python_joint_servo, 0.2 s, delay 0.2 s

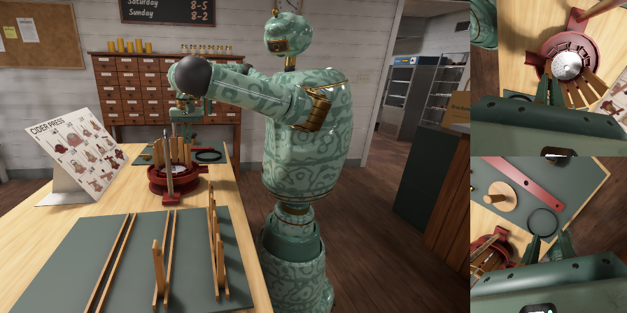R joints 136 64 -116 117 -107 110 -130, 420 -308 230, 0 1 -100, -59 -81 -1, 34. L joints 116 19 -101 100 -105 99 -33, 452 39 187, 0 -1 -100, 99 16 0, 6. Torso joints 300. Base. Camera 271 875 442, 0 -93 -36, -100 -1 2
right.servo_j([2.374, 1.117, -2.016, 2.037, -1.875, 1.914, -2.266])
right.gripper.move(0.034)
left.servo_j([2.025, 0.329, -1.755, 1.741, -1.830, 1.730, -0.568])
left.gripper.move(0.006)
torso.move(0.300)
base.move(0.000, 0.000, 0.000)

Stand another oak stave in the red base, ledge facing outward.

left.servo_j([2.008, 0.328, -1.764, 1.745, -1.842, 1.716, -0.557])
left.gripper.move(0.000)
